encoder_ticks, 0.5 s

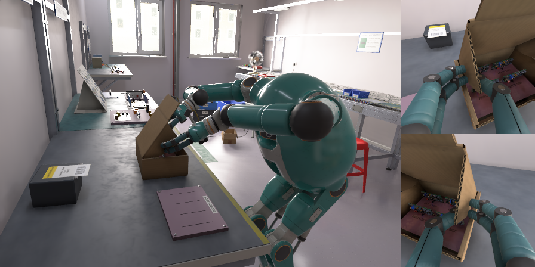R joints 84 66 -51 134 27 -75 159, 574 -104 105, 84 26 -48, 31 -95 3, 0, tips 0 -9 146, 12 9 146, -12 5 146. L joints 110 74 -82 133 -152 62 -6, 578 101 110, 82 -30 -49, -36 -93 -4, 0, tips 0 8 146, 12 -11 146, -12 -6 147. Torso joints 363. Base. Camera 758 954 440, -31 -90 -31, -95 32 4
3005,2797,1466,3569,2358,1197,3857,0,0,-9,146,12,9,146,-12,5,146,3303,2895,1113,3562,316,2748,1981,0,0,8,146,12,-11,146,-12,-6,147,363,0,0,2048

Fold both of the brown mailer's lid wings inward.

2929,2841,1496,3567,2344,1329,3781,0,0,2,141,12,-1,143,-12,0,143,3260,2937,1097,3555,254,2623,1932,0,0,-4,140,12,1,143,-12,2,143,363,0,0,2048
